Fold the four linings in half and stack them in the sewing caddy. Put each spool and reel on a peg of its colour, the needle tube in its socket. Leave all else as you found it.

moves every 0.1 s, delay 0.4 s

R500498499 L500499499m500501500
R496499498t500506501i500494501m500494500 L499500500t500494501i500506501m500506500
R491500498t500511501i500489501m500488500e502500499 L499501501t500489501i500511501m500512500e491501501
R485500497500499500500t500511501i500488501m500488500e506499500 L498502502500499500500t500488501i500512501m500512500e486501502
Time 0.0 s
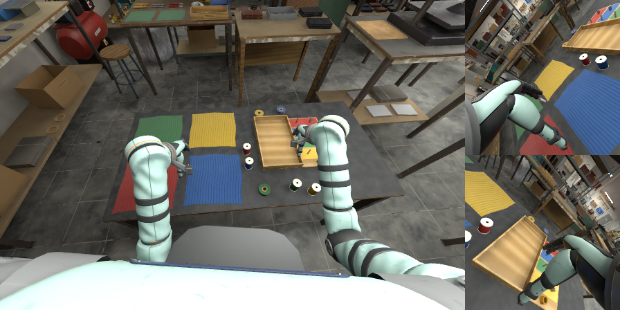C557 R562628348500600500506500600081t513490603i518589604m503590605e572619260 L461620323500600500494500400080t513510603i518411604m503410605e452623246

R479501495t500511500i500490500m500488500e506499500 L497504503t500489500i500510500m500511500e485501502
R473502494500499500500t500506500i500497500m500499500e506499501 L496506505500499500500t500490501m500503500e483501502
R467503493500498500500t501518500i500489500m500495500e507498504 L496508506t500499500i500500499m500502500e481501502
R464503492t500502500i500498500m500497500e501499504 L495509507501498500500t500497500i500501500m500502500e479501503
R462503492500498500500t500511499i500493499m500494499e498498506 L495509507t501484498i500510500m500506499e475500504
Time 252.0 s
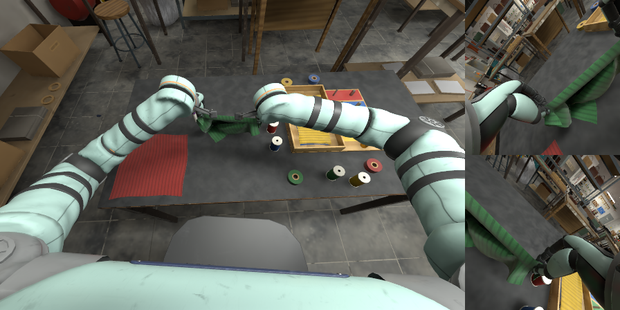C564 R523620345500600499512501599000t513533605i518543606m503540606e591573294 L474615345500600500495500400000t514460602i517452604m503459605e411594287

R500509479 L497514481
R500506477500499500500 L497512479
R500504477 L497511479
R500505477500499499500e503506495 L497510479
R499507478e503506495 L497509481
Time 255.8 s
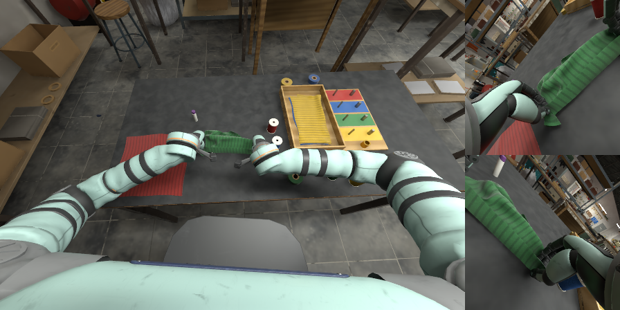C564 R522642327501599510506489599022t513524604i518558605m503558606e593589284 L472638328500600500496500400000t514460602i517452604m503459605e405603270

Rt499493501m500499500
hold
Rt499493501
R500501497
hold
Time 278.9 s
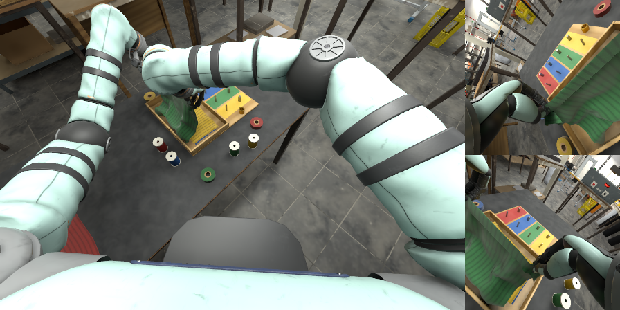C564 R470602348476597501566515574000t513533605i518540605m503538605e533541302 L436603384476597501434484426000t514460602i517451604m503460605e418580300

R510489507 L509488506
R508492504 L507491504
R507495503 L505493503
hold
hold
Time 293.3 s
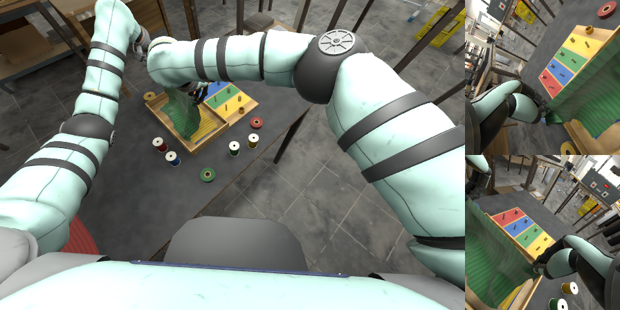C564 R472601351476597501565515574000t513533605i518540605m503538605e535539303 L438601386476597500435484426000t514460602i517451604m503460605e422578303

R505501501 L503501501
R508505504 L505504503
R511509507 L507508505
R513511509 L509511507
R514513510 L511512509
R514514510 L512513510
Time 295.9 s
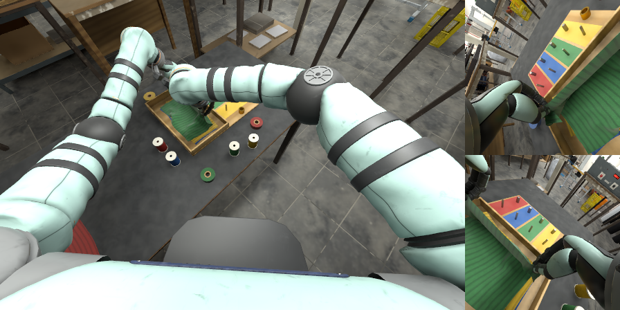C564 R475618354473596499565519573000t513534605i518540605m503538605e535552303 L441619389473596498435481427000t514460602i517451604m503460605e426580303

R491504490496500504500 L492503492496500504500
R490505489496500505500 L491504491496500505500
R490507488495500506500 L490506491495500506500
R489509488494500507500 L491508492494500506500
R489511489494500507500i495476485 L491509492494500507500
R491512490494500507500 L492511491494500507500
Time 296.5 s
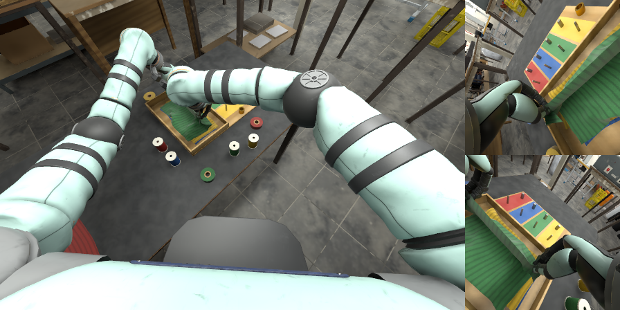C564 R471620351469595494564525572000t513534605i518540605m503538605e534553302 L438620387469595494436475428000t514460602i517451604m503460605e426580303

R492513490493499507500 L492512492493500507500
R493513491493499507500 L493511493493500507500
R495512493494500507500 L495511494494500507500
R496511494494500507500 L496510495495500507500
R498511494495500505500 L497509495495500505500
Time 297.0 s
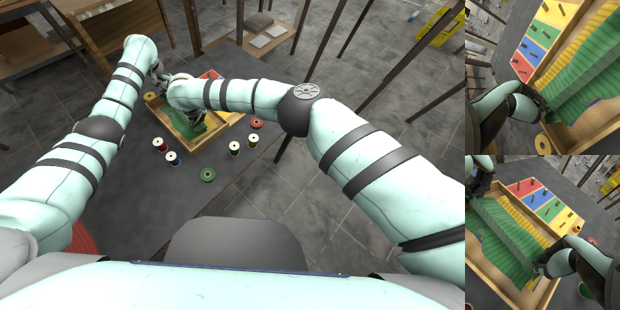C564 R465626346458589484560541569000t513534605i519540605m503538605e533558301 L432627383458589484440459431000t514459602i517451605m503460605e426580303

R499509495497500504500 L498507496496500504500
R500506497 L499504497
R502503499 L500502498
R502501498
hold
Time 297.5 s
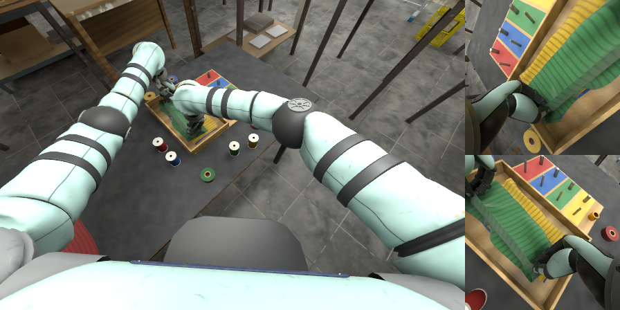C564 R461633343448582475555554563000t513534604i519541605m503538605e531564298 L429633380449582474445446436000t514459601i517451605m503460605e431575306

hold
hold
R506493502501499499500 L505492501502500499500
R510487506503499497500 L510486506503500497500
R513480509505500495500 L513479509505500495500
R516475511507500493500e506480508 L515473510508500493500
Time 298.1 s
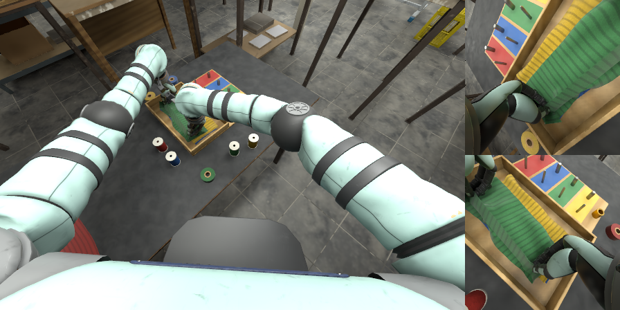C564 R461635343447581474554555563000t513534604i519541605m503538605e531566298 L429635381447581473446444437000t514459601i517451605m503460605e434573308

R518470512509500490500 L516469511510500491500
R519467513510500489500 L518466513511500489500
R520468515511499488500 L518468514511500488500
R521472516511499488500 L518472515511500488500
R519479514510500490500 L517478515510500489500
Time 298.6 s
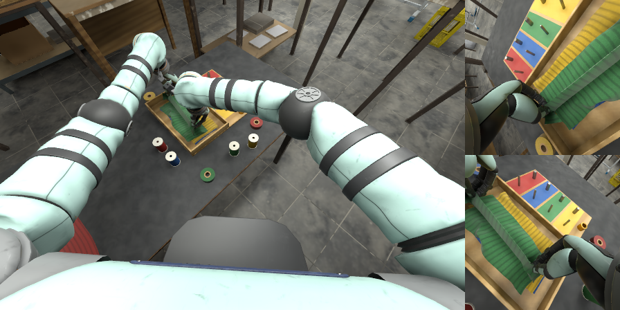C564 R466626348455587482559544568000t513534605i519540605m503538605e534560301 L435626386455587482442456432000t514459602i517451605m503460605e433572308

R517487513509500491500 L516486513509500491500
R515499511507500492500 L513498510507500493500
R512510508505500494500 L511509508506500495500
R510516506504500496500 L509515507504500496500
R508518504503500498500 L507517505503500497500
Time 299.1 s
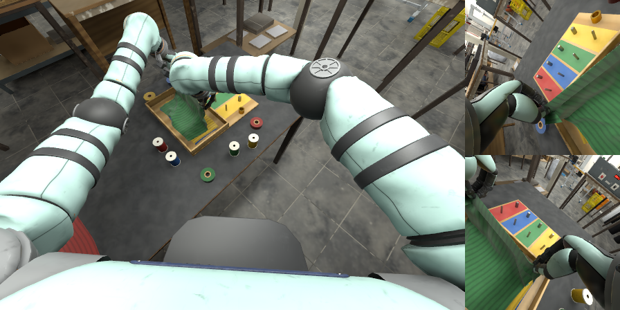C564 R477613358474596500565518574000t513534605i519540605m503537605e536549303 L445613396474597499435482426000t514460602i517451604m503460605e432571308

R506517502 L505515502
R504513500 L502512499
R503507499 L501506497
hold
hold
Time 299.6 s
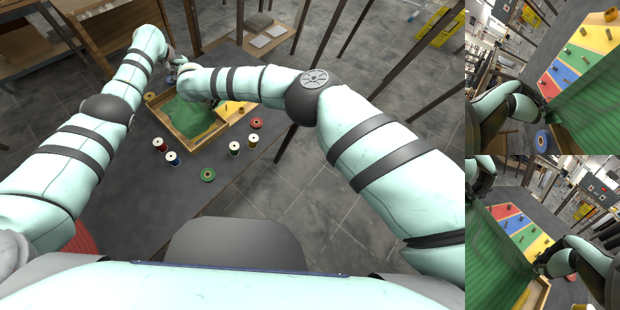C564 R482620362482598507566507574000t513534605i519540605m503537605e535553302 L450621400482598506434492425000t514460602i517451604m503460605e436570309

hold
R498498494498499502500 L497496494498500502500
R494497490496499504500 L493495490496500504500
R491496486494500505500 L489494486495500506500
R488496484494500506500 L486495483494500507500
R486499484493500507500 L485498483493500507500
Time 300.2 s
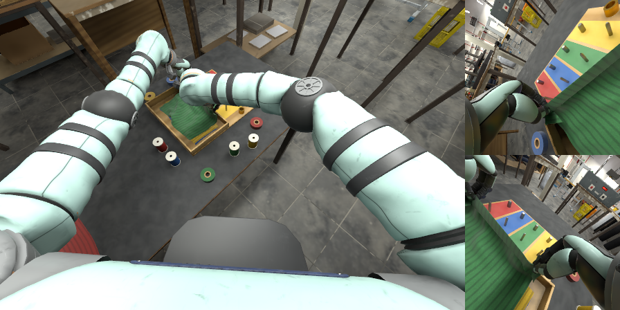C564 R482623363482598507566507574000t513534605i519540605m503537605e534555302 L451624401482598506434493425000t514460602i517451604m503460605e438568310

R487504485492500508500 L485502484493500508500
R488508485492500509500 L486507484492500509500
R489511485492499509500 L486510484492500509500
R490514487492499509500 L488512486492500508500
R492515488492500508500 L490513487492500508500
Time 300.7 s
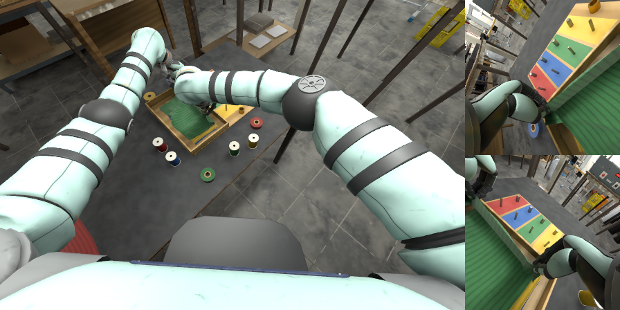C564 R475623357472596497565521573000t513534605i519540605m503537605e534555302 L444623395472596497435478427000t514459602i517451605m503460605e434572308

R494514489493500507500 L492513489493500507500
R495513491495500506500 L494511491495500506500
R497510493497500504500 L496507491497500504500
R499506495498499502500 L497503492498500503500
R500503496 L498500494
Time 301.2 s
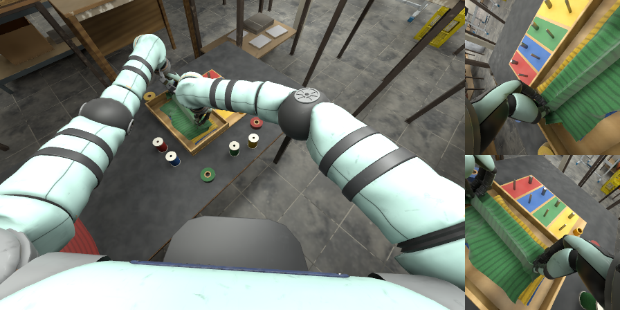C564 R468629350457589483560542568000t513534604i519541605m503538605e534561300 L436630388457589483440458432000t514459602i517451605m503460605e435571308

R501500497 Le500502500
hold
hold
R501499497 L499497495
R500500495 L497498493e490510495
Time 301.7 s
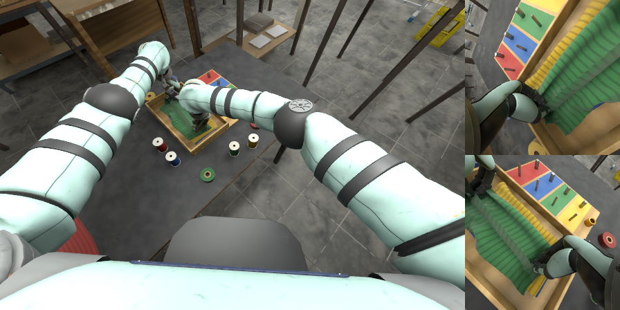C564 R466634347452585478557549566000t513534604i519541605m503538605e532565298 L434635385451585478443450434000t514459601i517451605m503460605e441565311

R499500495 L496498493e487513494
R499499495500500500500 L496499492e489512495
hold
R502499498
hold
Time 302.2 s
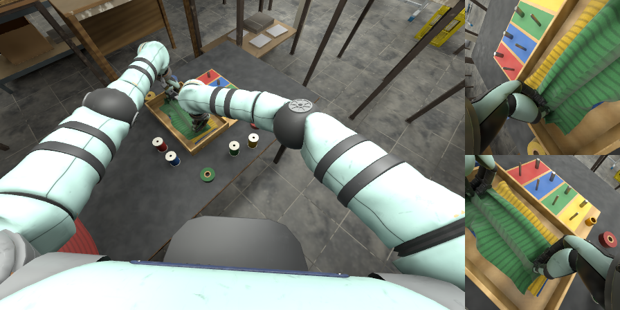C564 R465635347452585478557549566000t513534604i519541605m503538605e532565298 L433635385451584478443450435000t514459601i517451605m503460605e438568310

hold
Rt504534480i495476486m502489493 Lt503475485i500520490
Rt503524488i497485492m501496496 Lt501485492i500513494m501503497
R502498498t500503497i499504499m500510499 L500497497t499505500i501501499m500491500
Rt499487500i499512500m500517500 Lt498519503i500492501m500486501
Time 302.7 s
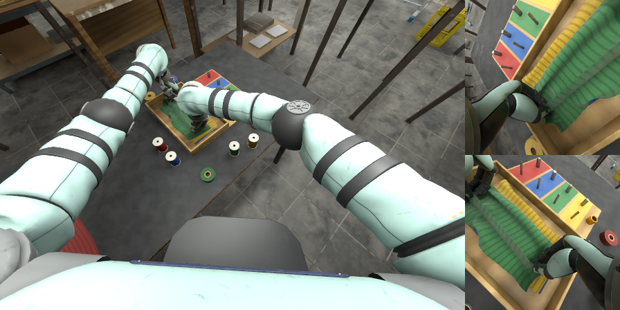C564 R464635346452585478557550566000t513534604i519541605m503538605e531565298 L432635383451584478443450435000t514459601i517451605m503460605e434572308

Rt499484500i499517500m500520501 Lt497523503i500491500m500486500
Rt499484501i499515500 Lt498519502m500487500
Rt500493500i500507500m500506500 Lt499508500i500496500m500493500
Lt500501500i500499500
Rt500501500
R501498498 L501497496
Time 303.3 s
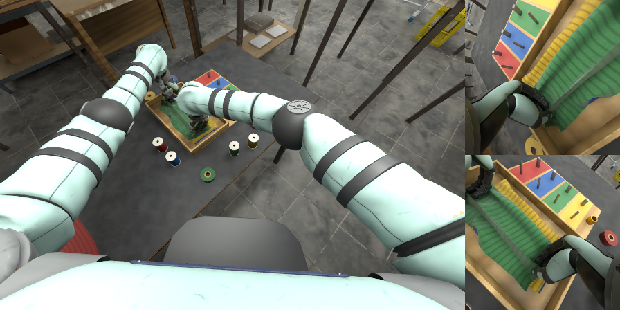C564 R464635346452585478557550566014t513526604i518552605m503553605e532565298 L432635384451584478443450434014t513473604i517445605m503448605e434572308

L500497496
R500498497 L499497495
R499497496 L498496494
R498496496 L498496494
R498496495 L498496494
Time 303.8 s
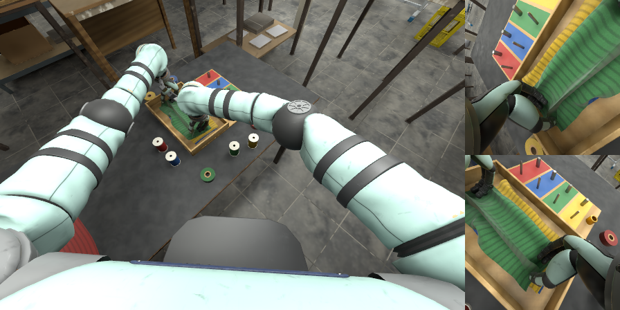C564 R464635346452585478557550566027t513520604i518559605m504559605e532565298 L432635383451584478443450435026t513480604i517441605m503441605e434572308

R498496495 L498496494
R498497495 L498496494
R498497495e496497499 L498496494
R498497496 L498497495
L499497496
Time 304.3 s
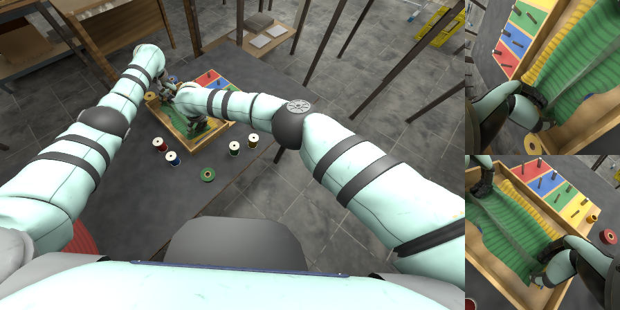C564 R463634344452585478557549566026t513520604i518559605m504559605e531565298 L430634382451584478443450434026t513480604i517441605m503441605e431575306

R501498498
hold
hold
hold
hold
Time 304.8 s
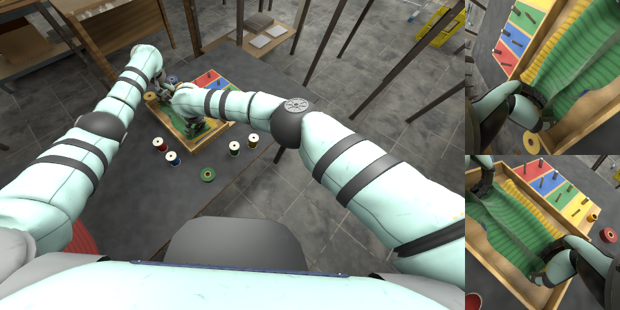C564 R462634343452585478557549566026t513520604i518559605m504559605e530564298 L429634381451584478443450434026t513480604i517441605m503441605e428578304

R502497498 L501497497
L502497496
hold
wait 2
Rt500504500i500495500m500495500 L501497499t500495500i500504500m500504500
R502498499
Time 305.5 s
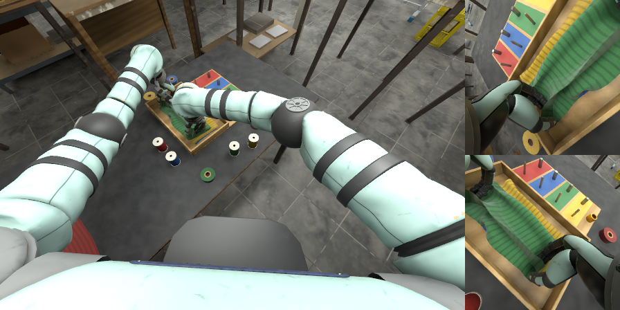C564 R462634343452585478557549566026t513520604i518559605m504559605e531564298 L429634380451584478443450434026t513480604i517441605m503441605e428578304

R503497499i500495500m500495500 L502498499i500504500m500504500
R503497500t500503500i500495500m500495500 Lt500496500i500504500m500504500
R503498500t500503500i500495500m500495500 Li500504500m500504500
R503498500t500503500i500494500m500495500 L502497498t500497500i500504500m500504500
Rt500503500i500494500m500495500 L502497499t500496500i500504500m500504500
R502498499t500503500i500494500m500495500 Li500504500m500504500
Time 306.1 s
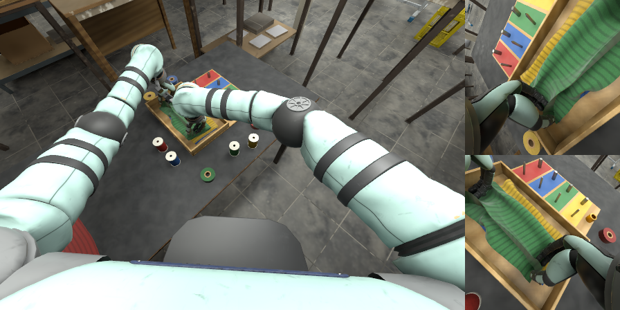C564 R462633343452585478557549566017t513524604i518554605m504554605e531564299 L430634381451584478443450435017t513475604i517445605m504445605e428578304

Rt500504500i500494500m500495500 Lt500496500i500505500m500504500
Rt500504500i500494499m500495500 Lt500496500i500505500m500505500
Rt500504500i500493498m500495500 Lt500496500i500505500m500505500
Rt500504500m500495499 Lt500496500i500505500m500505500
Rt500505500m500495499 Lt500496500i500506499m500505500
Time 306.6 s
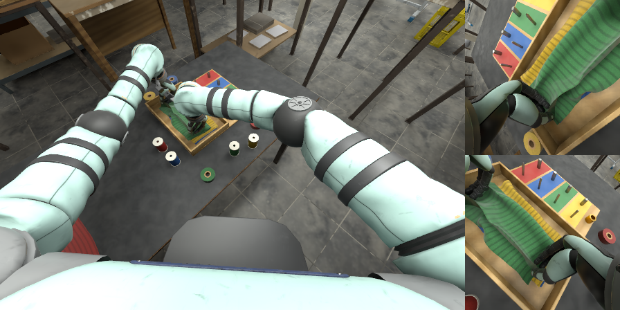C564 R463633344452585478557550566005t513528604i518546606m504546605e532564299 L430634381451584478443450435006t513470604i517451605m504452605e429577305

Rt500508498i499495498m500496498 Lt500494500i500507498m500505500
Rt502522491i497486494m501492496 Li500505498
Rt504534482i496477488m501487493 Lt501482493i499512495m500506497
Rt505536479i495475486m501486492 Lt503470485i497521490m501509495
Rt505537479 Lt505462477i495527485m501511493
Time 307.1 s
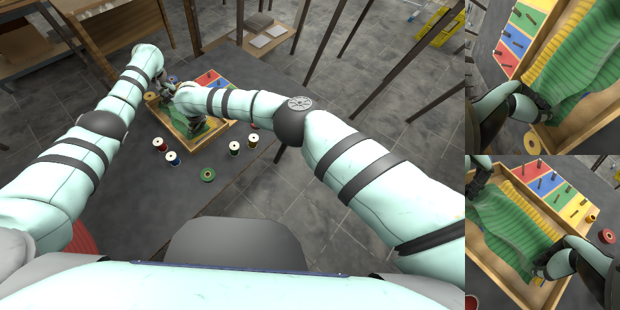C564 R463633344452585478557550566000t513530605i519542605m503541606e532564299 L430634381451584478443450434000t513469606i518456606m503458606e429577305

Ri496477486m501486491 Lt506463478
Ri496477486 Li495527484
Rt506538479
hold
hold
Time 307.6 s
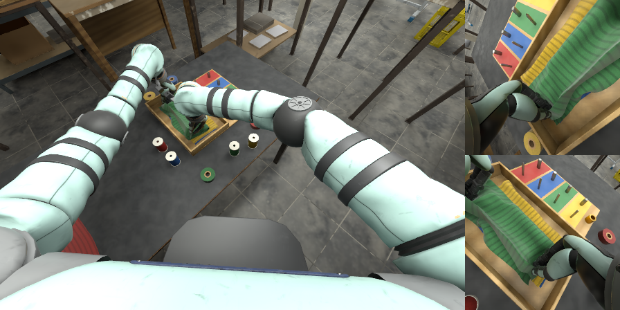C564 R463633344452585478557549566000t512530605i518539605m504540606e532564299 L430634381451584478443450434000t511464605i519457606m504464604e429577305

Rm502487492
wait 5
R501500498 L501499497
R500501498 L501501497
R500501497 L500501497501500499500
R500500497501500499500
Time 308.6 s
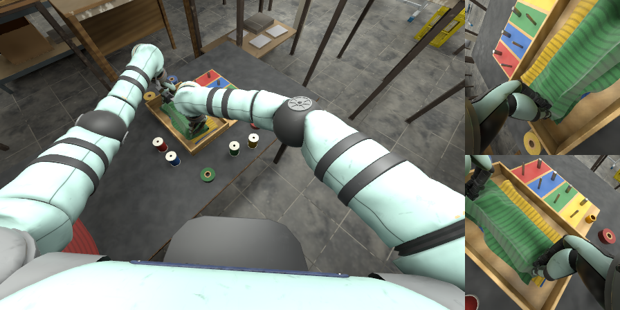C564 R463633344452585478557549566000t512530605i518539605m503539605e532564299 L430634381451584478443450435000t511464605i519456606m504464604e429577305

hold
L501499498
hold
hold
hold
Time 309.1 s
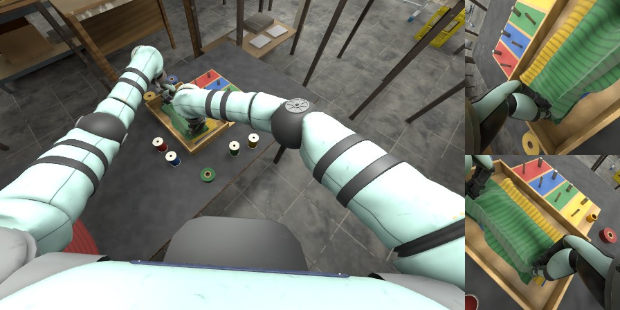C564 R462635343453585478557549566000t512530605i518539605m503539605e531564298 L430635381452585478443451434000t511464605i519456606m504464604e428578304

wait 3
Lt506465479
Rt504529486i498486492m501494495 Lt505475486i496519490m500502497
Rt502507496i500504499m500509499 Lt502498497i499499499m499488502
Rt501489500i500520501m500521500 Lt501517500i499485500m499475504
Rt501485500i500519501 Lt501521500i500482499m499481502
Rt500484500i500519500m500515500 Lt501521501i498483499m500487500
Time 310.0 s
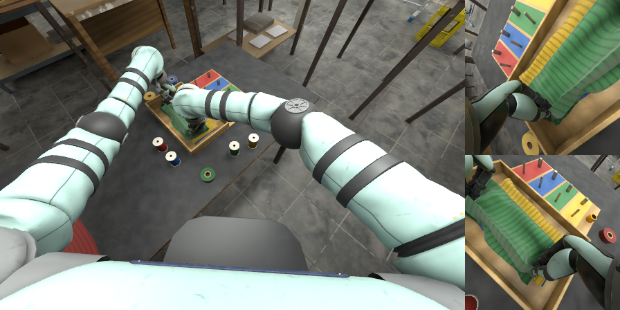C564 R462635343453585478557548566000t512530605i518539605m503539605e531564298 L430635381452585478443451434000t511464605i519456606m504464604e429578304

Rt500492500i500508500m500506500 Lt500509500i499493499m501494499
Rt500498500 Lt500502500
hold
Ri500499500
L501497497501500499500
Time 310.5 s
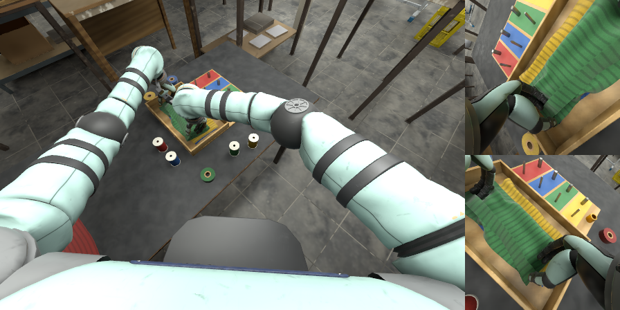C564 R462635343453585478557548566031t513517604i518561605m503561605e531564298 L430635381452585478443451434031t513483604i518438605m503441606e429578304

R502498499502500499500 L501497498502500498500
R502497499503500498500 L501496498503500498500
R501496499504500496500 L502496498504500497500
R501496499505500495500 L501497498504500495500
R501497498505500495500 L501496498504500495500
R501497498504500496500 L501496498505500495500
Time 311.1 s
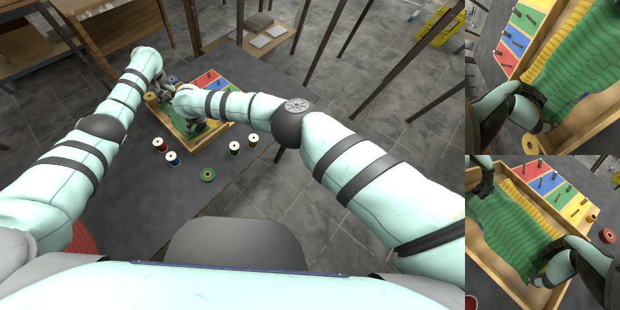C564 R462635344453586479557547567033t513517605i518562605m503562605e531564298 L430635381453586479442453433033t513484604i518438605m504439605e427579304

R502496499504500496500 L501496499505500496500
R502494499504500496500 L501495499503500496500
R502491499503500497500 L501491498503500496500
R502488500503500497500 L501488498503500497500
R503485500503500497500 L501484499503500497500
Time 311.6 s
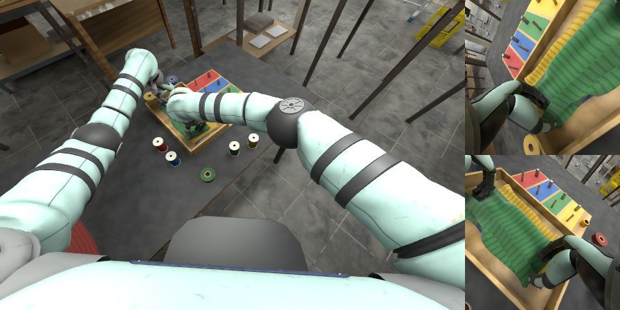C564 R463634344460591486561537570033t513517605i518562605m503562605e528563297 L430634381461591487439463430033t513483604i518438605m504439605e423584300

R504481501503500497500 L502480500503500497500
R505477502504500496500 L503476500504500496500
R504474502505500495500 L503474500504500495500
R504474501504500496500 L502474500504500496500
R504475501503500497500 L502475500504500497500
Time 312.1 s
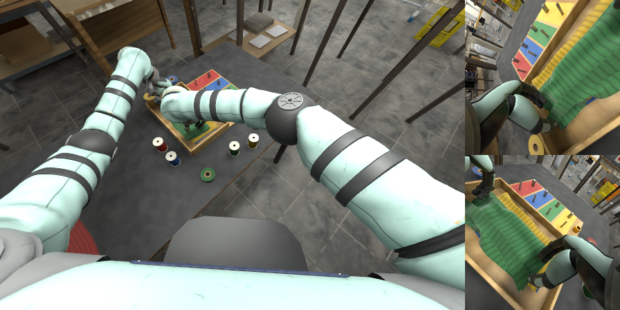C564 R464629345466594492563529572033t513517605i518562605m503562605e527559298 L431629381467594492437472428033t513483604i518438605m504439605e419585297

R503480501503500497500e497486501 L502480499503500498500
R503486500e497490500 L501485499501500498500
R502491500501500499500 L500491499
L501495499
hold
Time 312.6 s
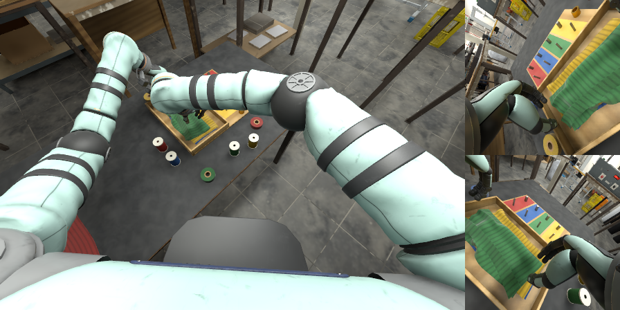C564 R466617347473596499565518574033t513517605i518562605m503562605e529551300 L432617382474596500435482426033t513483604i518438605m504439605e416585297

hold
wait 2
L501498499
hold
L501499499501500500500
hold
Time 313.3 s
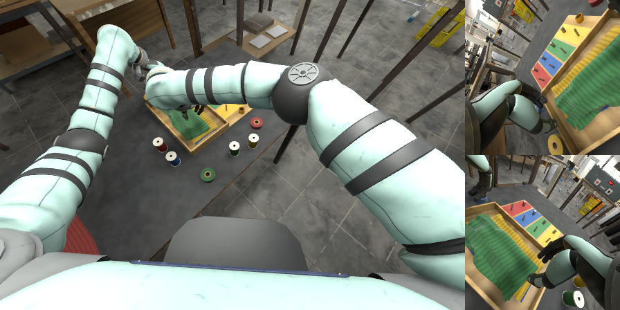C564 R466614347476597501565515574033t513517605i518562605m503562605e528548300 L432613383476597500435484426033t513483604i518438605m504439605e416584297

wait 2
R505495496500499500500 L503495495500499500500
R509493493500498499500 L505492490500497499500
R514492491500497498500 L508491486500496498500
R517493488500496498500 L510493482501496498500
R521494486500494498500 L513494478501494498500
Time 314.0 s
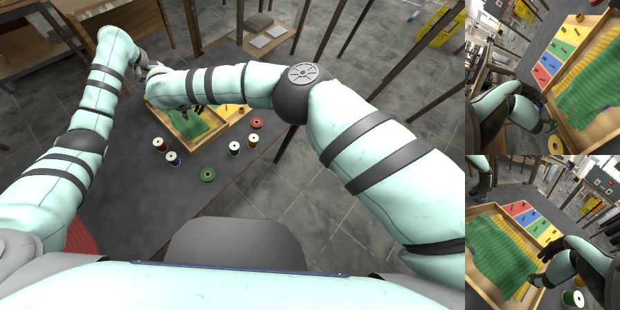C564 R466613347476597501565516574033t513517605i518562605m503562605e528548300 L432613383476597501435484426033t513483604i518438605m504439605e416584297

R524495484501493497500 L515495474500493497500e499517486
R527496482501492496500 L518496470500492496500
R530497480500492496500 L520497467500492496500
R531498480500491496500 L521498466501491496500
R530499480500491495500 L521499465501491496500
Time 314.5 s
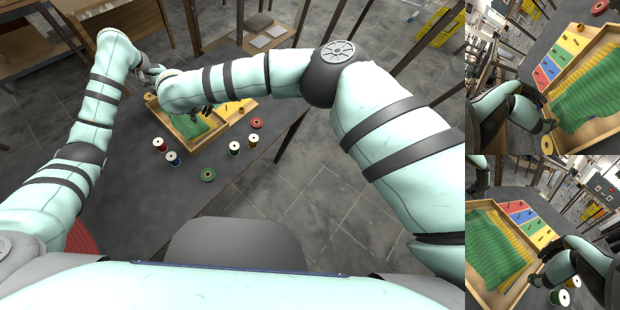C564 R475610341479598500559513580033t513517605i518562605m503562605e538543304 L437610374479598500441488420033t513483604i518438605m504439605e413589292

R530501480500491495500 L521501465500491496500
R530502480500491496500 L521502465500491496500
R529503480500492496500 L522503465500492496500e509518482
R529503481501492496500 L522503465500491496500e512518481
R529504481501491495500 L523504464500491496500
